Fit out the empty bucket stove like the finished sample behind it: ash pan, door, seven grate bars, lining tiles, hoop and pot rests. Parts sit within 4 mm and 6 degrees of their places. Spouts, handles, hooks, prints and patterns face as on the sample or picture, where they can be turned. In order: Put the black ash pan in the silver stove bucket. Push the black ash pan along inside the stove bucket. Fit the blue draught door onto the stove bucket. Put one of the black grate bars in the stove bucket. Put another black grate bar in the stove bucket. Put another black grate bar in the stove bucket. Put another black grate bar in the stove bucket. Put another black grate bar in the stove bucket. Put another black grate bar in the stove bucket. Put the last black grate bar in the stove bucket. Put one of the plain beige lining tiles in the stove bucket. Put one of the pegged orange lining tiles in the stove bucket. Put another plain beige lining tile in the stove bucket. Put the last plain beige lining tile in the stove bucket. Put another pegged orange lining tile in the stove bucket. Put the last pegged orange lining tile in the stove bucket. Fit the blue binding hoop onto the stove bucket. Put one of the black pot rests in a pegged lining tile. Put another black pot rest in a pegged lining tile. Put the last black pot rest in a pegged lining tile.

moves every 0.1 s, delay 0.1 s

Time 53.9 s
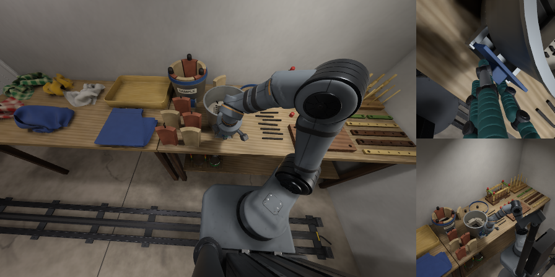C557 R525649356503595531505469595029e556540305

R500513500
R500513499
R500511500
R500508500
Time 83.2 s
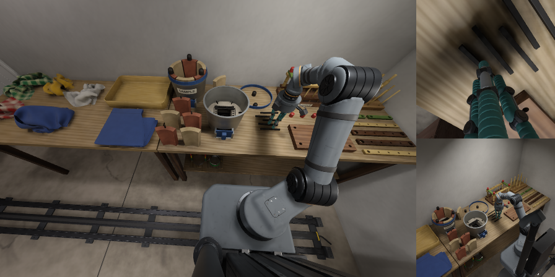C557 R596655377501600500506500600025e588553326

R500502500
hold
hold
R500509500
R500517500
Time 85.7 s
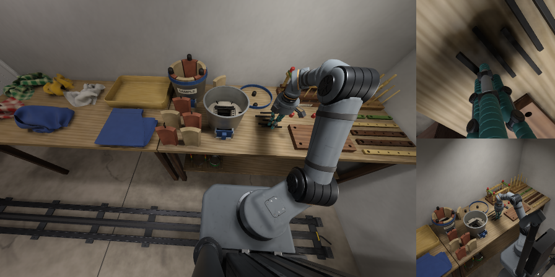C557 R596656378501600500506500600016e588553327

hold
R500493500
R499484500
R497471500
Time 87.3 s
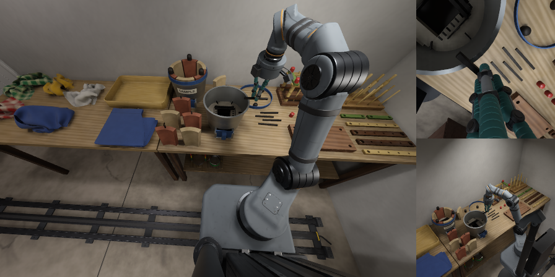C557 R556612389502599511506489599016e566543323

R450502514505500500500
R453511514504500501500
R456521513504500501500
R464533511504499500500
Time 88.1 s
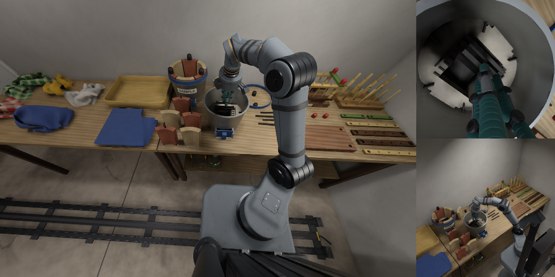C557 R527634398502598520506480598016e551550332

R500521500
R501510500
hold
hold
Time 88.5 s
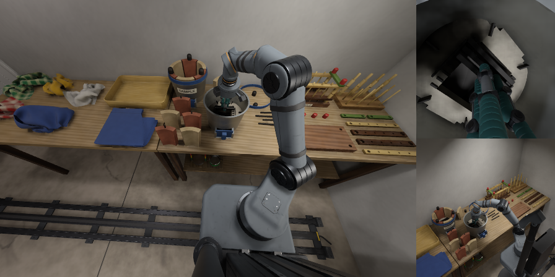C557 R527640398502598520506480598016e551551333

hold
R501502499
R501504499
R500505499
R500505499
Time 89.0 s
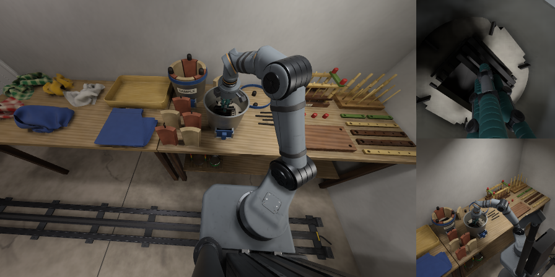C557 R527642398502598520506480598016e551551333

R500504499
R500501498500500500510
R500500499500500500506
hold
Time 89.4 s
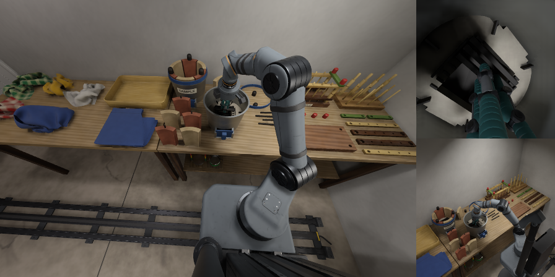C557 R527642397502598520506480598018e551551333

hold
hold
hold
R500493500
R501484500
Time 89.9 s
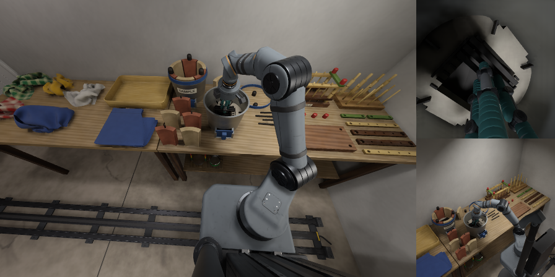C557 R527642397502598520506480598022e551551333

R505470499500500500503
R510459498499500500500
R520456497498501500500
R530459495497501500500
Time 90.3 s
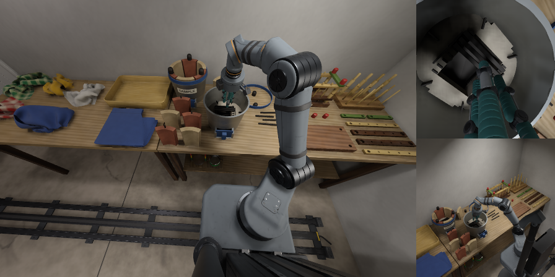C557 R532626397502598519506481598025e554546329

R540468494496501500500
R548478493496501500500
R553489492495501500500
R554496491495501500500
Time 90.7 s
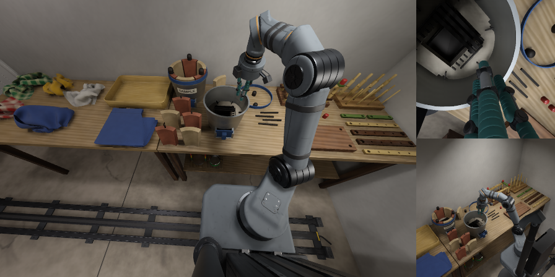C557 R551615394501599514508486599025e563544326

R554503491495501500500
R553508492495502500500e526506502
R551514493495502500500
R549521493495501500500
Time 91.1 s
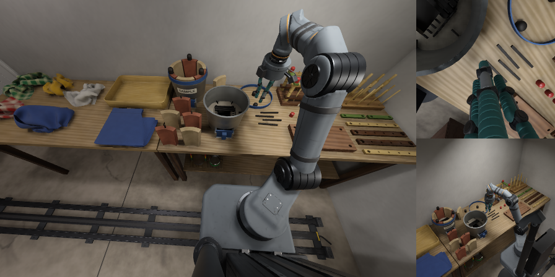C557 R574618390500600506510494599025e574546326

R542530493496501500500
R536538494497501499500
R529544496498501499500
R521548497
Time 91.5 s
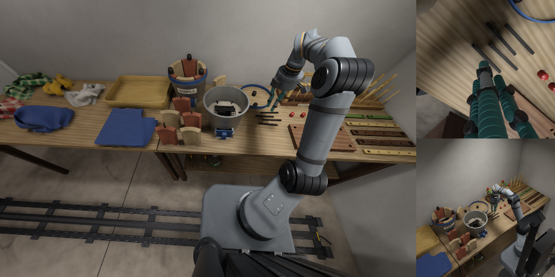C557 R590634387500600501511499599025e583550329

R513549498499500500500
R507545499
R503534500
R501521500
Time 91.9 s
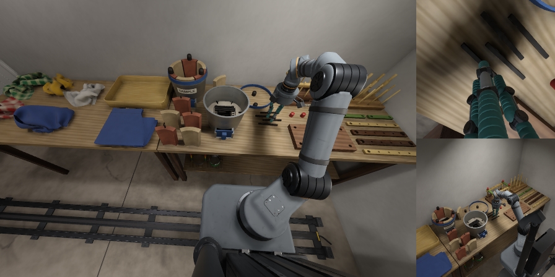C557 R594653386500600499511501599025e586556333

R500509500
hold
hold
hold
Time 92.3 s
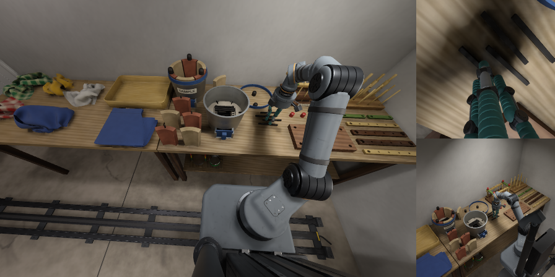C557 R594656386500600500511500599025e586556334

R500509500
R500517501
R500517501
R501511500
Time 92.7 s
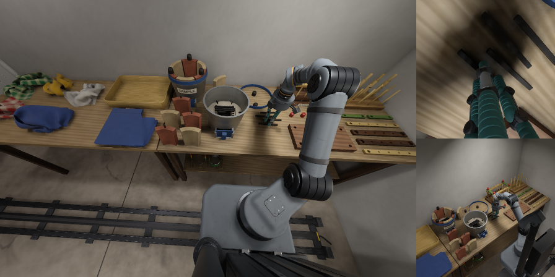C557 R594661387500600500511500599025e587559336

R501505499
R500502500
hold
hold
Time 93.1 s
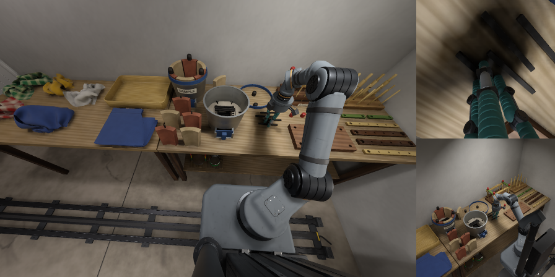C557 R594662387500600500511500599025e587559336

R500500500500500500475
hold
hold
hold
hold
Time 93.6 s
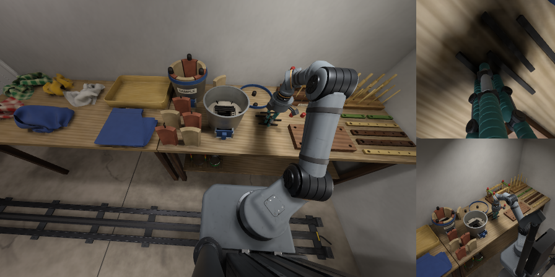C557 R594662387500600500511500599017e587559336

hold
R500499500
R500495500
R500491500
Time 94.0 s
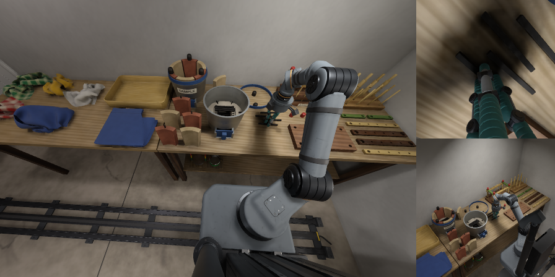C557 R594662387500600500511500599016e587559336

R500486500
R500484500
R500489500
hold
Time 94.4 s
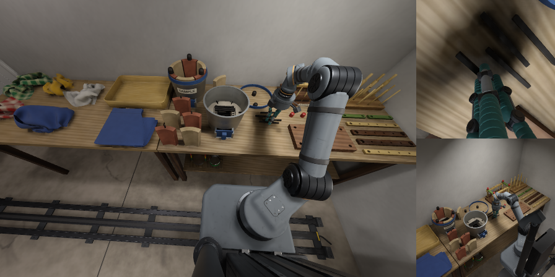C557 R594656387500600500511500599016e587557334

R500500500
hold
R500498500
R500492500
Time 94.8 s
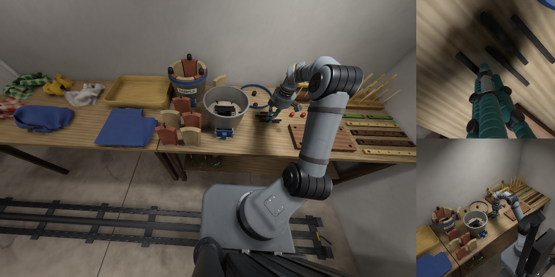C557 R594656387500600500511500599016e586557334

R499483500
R497469500
R494456500
R489449501500500500500e492488488
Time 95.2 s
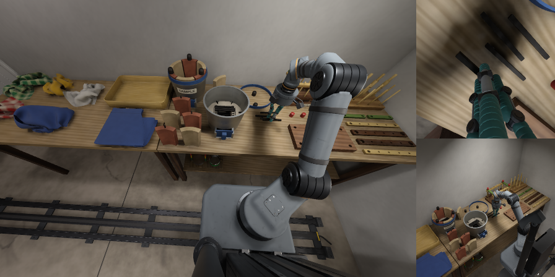C557 R594646387500600500511500599016e585552331

R484449502501500499500
R476452502502500500500
R467456503502499500500
R459463504503499499500
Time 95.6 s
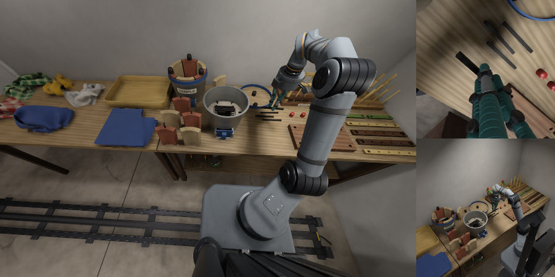C557 R585624388500600503511497599016e579547326

R453471505503499499500
R449480506504499500500
R447487507504499500500
R445493506505498500500
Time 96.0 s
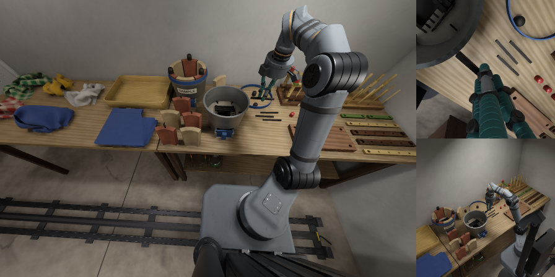C557 R565613390502600509510491599016e568544325

R444499506505498500500
R446507505505499500500
R450517506505499500500
R457529505504499501500
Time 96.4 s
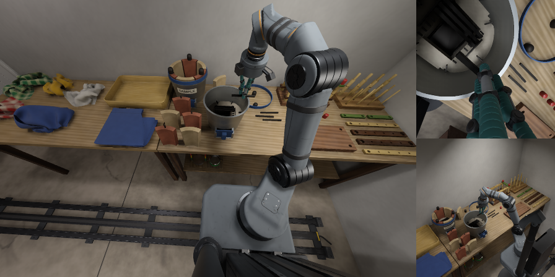C557 R541614393503599516508484598016e557543325

R465539504503499501500e488509506
R477545503502499501500e493512507
R487546501
R494536500501500501500
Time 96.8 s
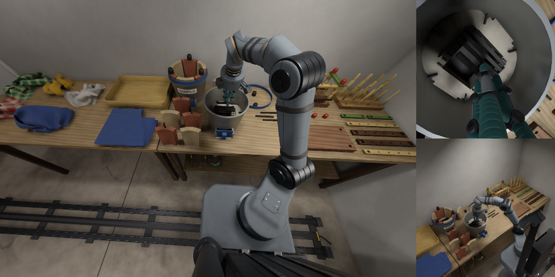C557 R528629394503598520506480598016e553547328

R499523500
R501510500
R501503500
hold
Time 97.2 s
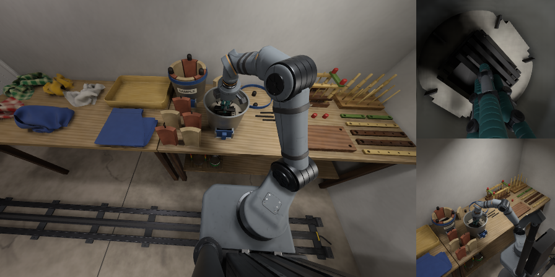C557 R527640395502598521506479598016e552550330

hold
R501502499
R501505499
R501506500
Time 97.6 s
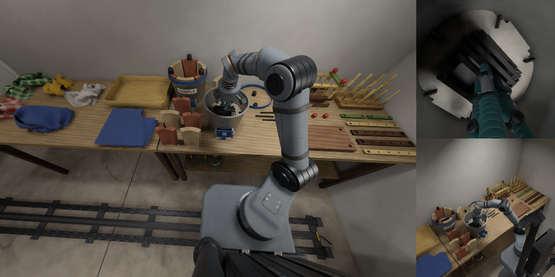C557 R527641394502598520507479598016e552550330

R500505500
R500503499
R500501498500500500510
R500500499500500500506
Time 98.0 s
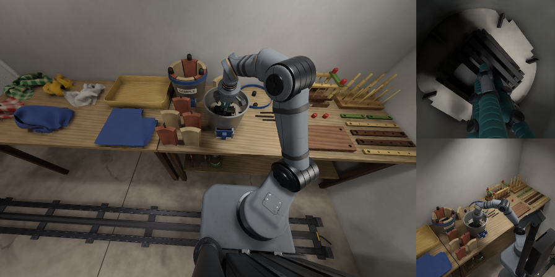C557 R527643394502598521506479598017e552550330

hold
hold
hold
hold
R501494500
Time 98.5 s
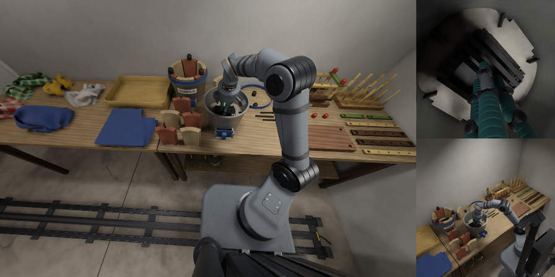C557 R527643394502598521506479598022e552550330

R502485500500500500503
R505471501
R509460502499500500500
R518457504498499500500
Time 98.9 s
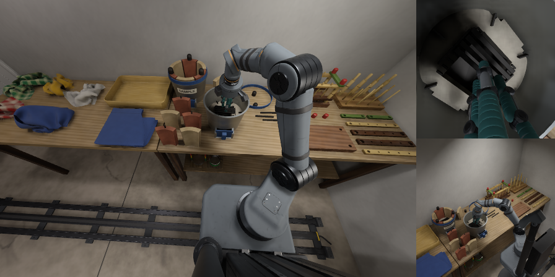C557 R528634394502598521506479598025e553548328

R527460506498499500500
R537468508497500500500
R545478510496500499500
R550489512496499499500
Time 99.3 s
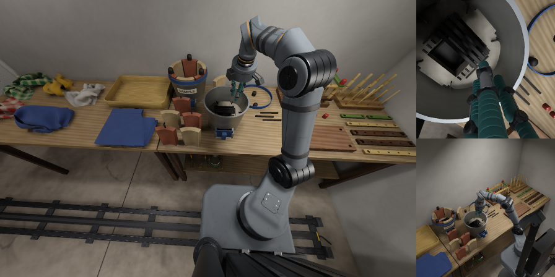C557 R544617397501599516506484599025e560545329

R552496513496499500500
R553501512496499500500
R552504512496499499500
R551506512496499499500
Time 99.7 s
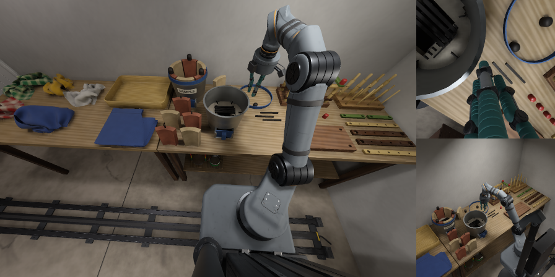C557 R567616403501600510504490599025e568550337

R550509511496499499500
R549515511496499499500
R546520511497500500500
R541528510497500500500
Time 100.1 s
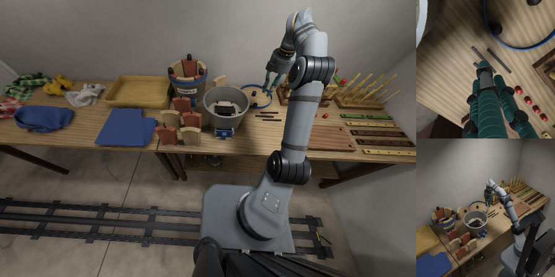C557 R588622407500600504503496600025e578559347

R536536509498499499500
R528543508499499499500e519524511
R521546506499500500500
R514546504
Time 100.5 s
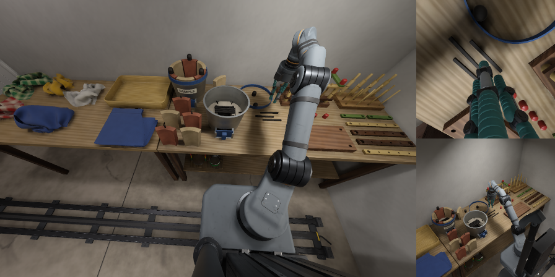C557 R600640410500600500502500600025e585570353

R507544502500500499500
R502533501
R500520501
R500509501
